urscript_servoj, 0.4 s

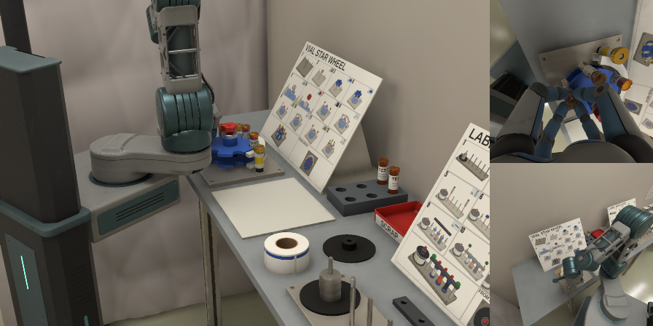R joints 61 -120 -7 137 24 58 125, 317 -22 90, 10 -26 -96, 6 -96 26, 19, tips 0 -19 156, 19 0 156, 0 19 156, -19 0 157. Torso joints 576. Base. Camera -757 -1177 687, 66 63 -40, 68 -73 -4
servoj([1.0630, -2.0938, -0.1294, 2.3923, 0.4237, 1.0124, 2.1829])
rq_move(224)
set_thumb([0.000, -0.019, 0.156])
set_index([0.019, 0.000, 0.156])
set_middle([0.000, 0.019, 0.156])
set_ring([-0.019, 0.000, 0.157])
set_torso([0.576])
set_base([0.000, 0.000, 0.0000])

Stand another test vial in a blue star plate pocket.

servoj([1.0639, -2.0934, -0.1300, 2.3934, 0.4222, 1.0102, 2.1830])
rq_move(221)
set_thumb([0.000, -0.022, 0.156])
set_index([0.021, 0.000, 0.157])
set_middle([0.000, 0.021, 0.156])
set_ring([-0.021, 0.000, 0.157])
set_base([0.000, 0.000, -0.0001])
